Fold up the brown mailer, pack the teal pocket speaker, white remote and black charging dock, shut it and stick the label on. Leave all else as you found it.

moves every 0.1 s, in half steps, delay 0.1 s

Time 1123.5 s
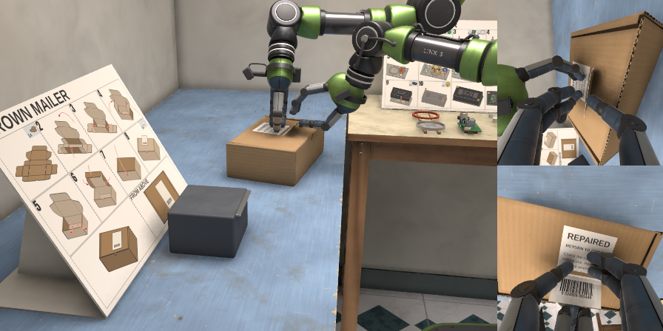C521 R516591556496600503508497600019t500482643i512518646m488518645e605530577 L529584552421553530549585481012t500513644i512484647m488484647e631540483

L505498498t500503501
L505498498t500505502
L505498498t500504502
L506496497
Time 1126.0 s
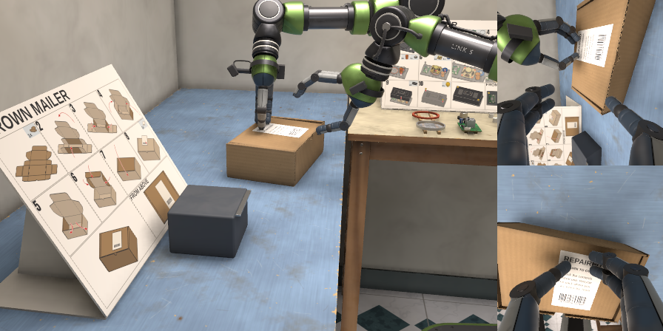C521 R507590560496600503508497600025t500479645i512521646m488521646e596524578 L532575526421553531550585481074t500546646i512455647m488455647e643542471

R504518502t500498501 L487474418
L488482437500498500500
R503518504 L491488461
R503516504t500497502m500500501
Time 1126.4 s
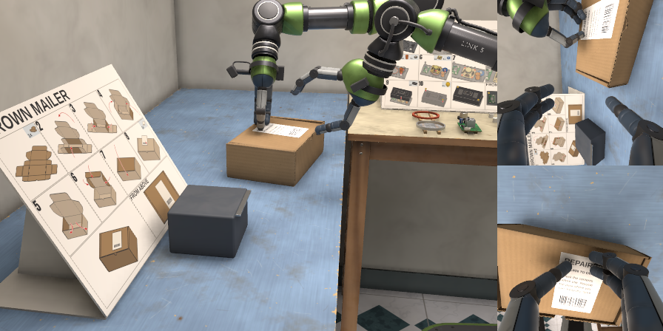C521 R507591560496600503508497600024t500480644i512521646m488521646e595523578 L529570512421553531549585481074t500546646i512455647m488455647e644542470

R503502504 L498498495
R509488500t500496502
R538478488t500496502
R572472475
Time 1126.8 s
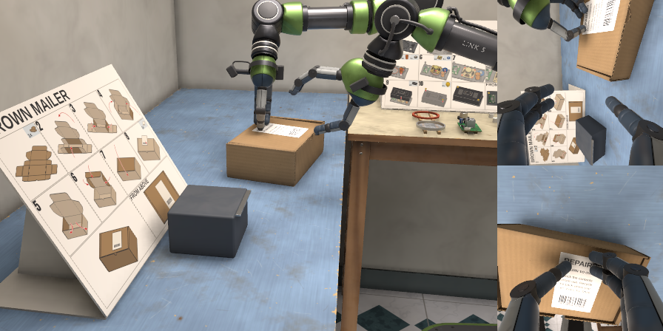C521 R507590560496600503508497600026t500477646i512521646m488521647e597525578 L529570512421553530550585481074t500546646i512455647m488455647e645543470

R602480466t500501500
R608496463t500502499
R581516471
R544532485
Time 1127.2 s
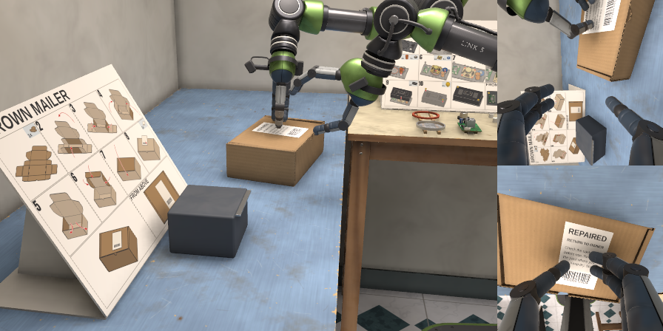C521 R521588555496600504508497600026t500477646i512521646m488521647e613534576 L529570512421553530549585481074t500546646i512455647m488455647e645543470

R516534495
R504530500
hold
hold
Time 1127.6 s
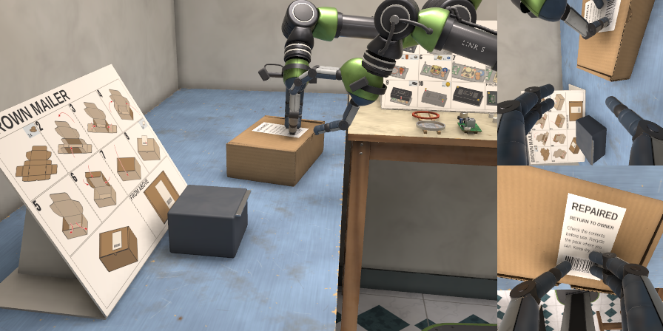C521 R525591553496600503508497600025t500479645i512521646m488522647e614534576 L529570512421553530549585481074t500546646i512455647m488455647e645542470

Rm500499500
Rt500498501
hold
hold
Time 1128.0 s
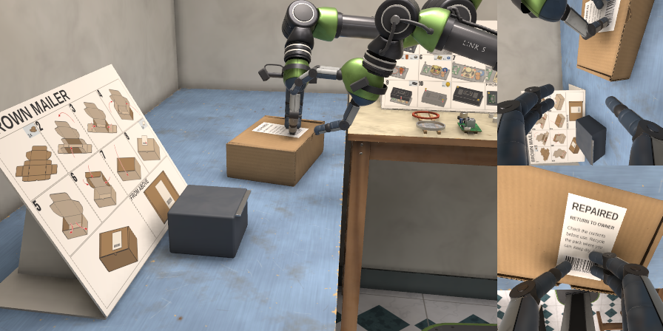C521 R525591553496600503508497600025t500479645i512521646m488522647e614534576 L529570512421553530549585481074t500546646i512455647m488455647e644542470

hold
R504500502t500497502 L503494495t500509500i500491500m500491500
R505484503t500492502i500505500m500504500 L506488489
R521462511t500481501i500514500m500514500 L509478482
R539440521t500471499i500521500m500521500 L513468475m500497500
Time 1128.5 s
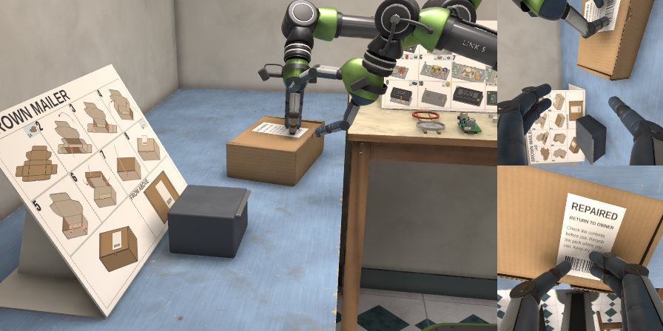C521 R525589554496600503508497600038t500471646i512526647m488526647e615535576 L529569510421553530550585481090t500554646i512447647m488447647e645543470

R556428530t500476499i500524500m500524500 L518462471
R566426533t500487499 L520460467i500499500m500499500
R568428534t500496500 L519462469
R567430536 L516464470
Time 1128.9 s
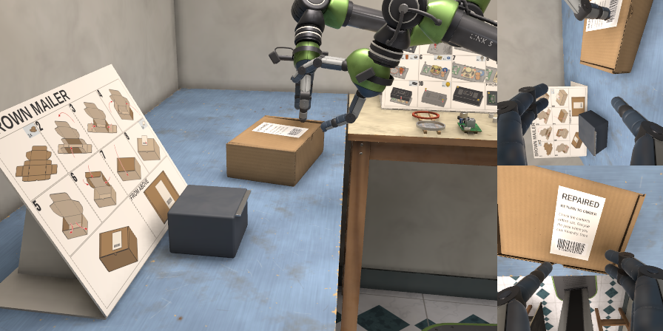C521 R533579558495600504508497600082t500449645i512548647m488548647e623538578 L532564506421553530549585481092t500555646i512446647m488446647e647543469

R564430537 L514464469
R563432536 L514464469
R556442530 L514468474
R545454522 L511476479
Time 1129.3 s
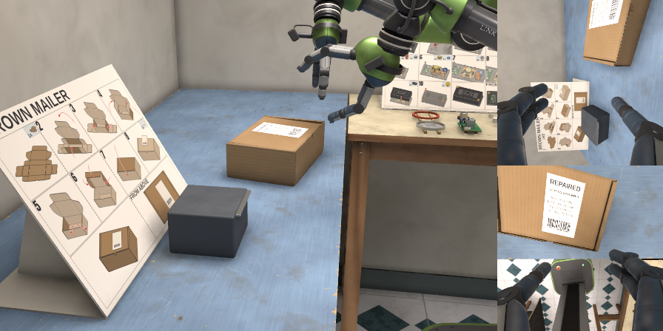C521 R543568564495600503508497600084t500449646i512549647m488549647e630540579 L534558501421553530550585482092t500555646i512446647m488446647e649543469

R529472513 L509484487
R514486508 L504492493
hold
R502498501
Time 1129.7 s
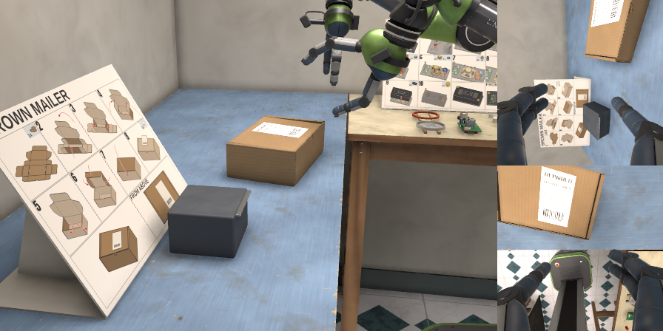C521 R548563566496600504508497600084t500449646i512549647m488549647e632540580 L535555499421553530549585481092t500555646i512446647m488446647e649543469

hold
hold
hold
hold
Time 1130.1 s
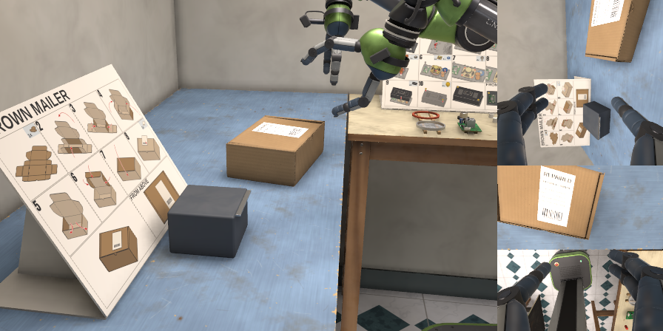C521 R548563566496600504508497600084t500449646i512549647m488549647e631540580 L535555499421553530549585481092t500555646i512446647m488446647e649543469

L504498500
hold
hold
hold
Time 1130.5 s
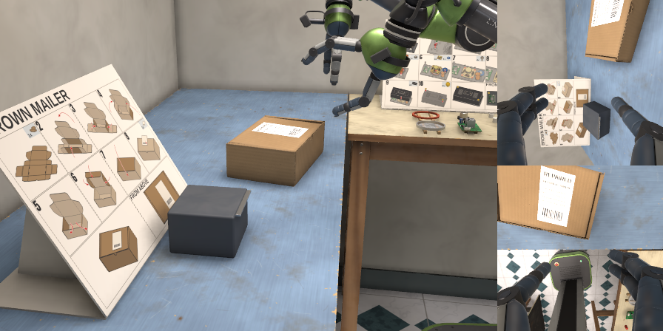C521 R548563566496600504508497600084t500449646i512549647m488549647e631540580 L535555499421553530549585481092t500555646i512446647m488446647e649543469

hold
hold
hold
hold
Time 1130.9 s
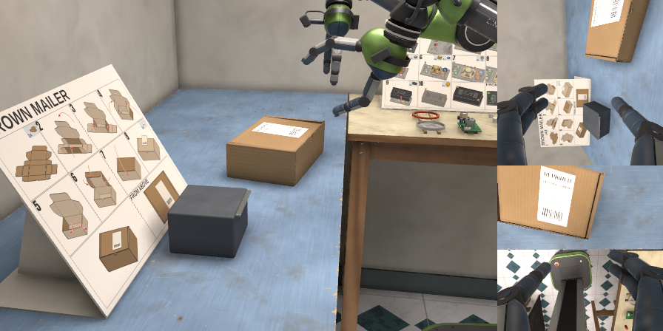C521 R548563566496600504508497600084t500449646i512549647m488549647e631540580 L535555499421553530549585481092t500555646i512446647m488446647e649543469

done
